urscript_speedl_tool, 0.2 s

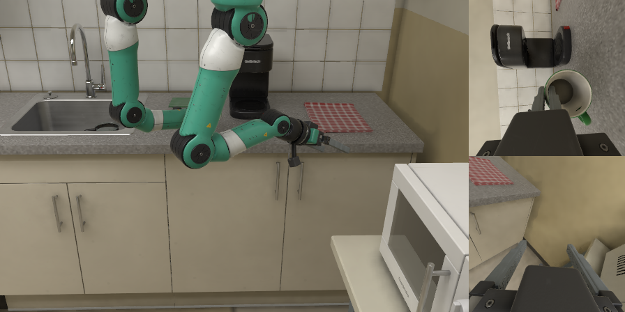R 293 571 1234, 74 50 44, 63 -30 -72, 80. L -82 600 1688, 23 13 96, 5 99 -15, 7. Base. Camera 1644, 1 44 90, 100 -1 0

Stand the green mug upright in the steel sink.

speedl(in_tool([0.000, 0.000, 0.000, 0.00, 0.00, 0.00]), a=5) # right
rq_move(0) # right
speedl(in_tool([0.001, 0.000, -0.002, 0.00, 0.00, 0.00]), a=5) # left
rq_move(255) # left
set_base([0.008, 0.044, 0.04])
